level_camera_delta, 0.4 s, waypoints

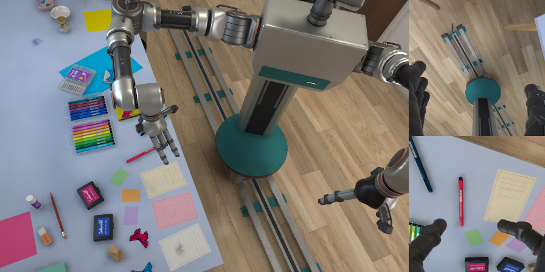R -67 970 552, 2 100 -2, 66 -3 -75, 66, tips 0 -51 145, 23 100 131, 0 33 135, -23 100 131. L 466 747 258, 0 100 0, -98 0 19, 126, tips 0 76 145, 23 -74 147, 0 -74 147, -23 -74 147. Base. Camera 1115, 10 86 51, 99 -11 0

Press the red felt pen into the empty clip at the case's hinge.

R492558523499510500474t500516485i500503497m500489495r500503497 L500500500500500500500 B500500500
